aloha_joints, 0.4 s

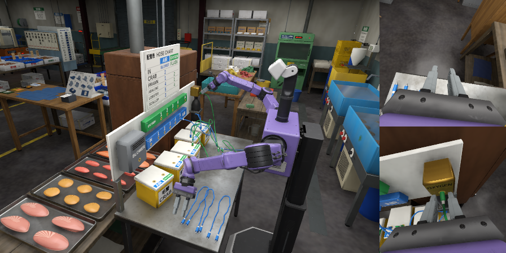R joints 122 70 76 83 68 70 -5, 655 -465 392, 76 0 -65, 0 -100 0, 28. L joints 170 62 -12 115 -83 -93 -27, 405 566 156, 0 64 -77, 100 0 0, 28. Torso joints 795. Base. Camera 103 1255 929, 32 -84 -43, -93 -37 3
[2.958, 1.082, -0.213, 2.015, -1.444, -1.617, -0.479, 0.29, 2.134, 1.224, 1.328, 1.456, 1.183, 1.218, -0.080, 0.29, 0.795, 0.000, 0.000, 0.000]

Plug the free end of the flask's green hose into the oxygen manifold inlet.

[2.953, 1.084, -0.208, 2.012, -1.444, -1.617, -0.480, 0.29, 2.277, 1.385, 1.342, 1.753, 1.174, 1.442, -0.220, 0.25, 0.795, 0.000, 0.000, 0.000]
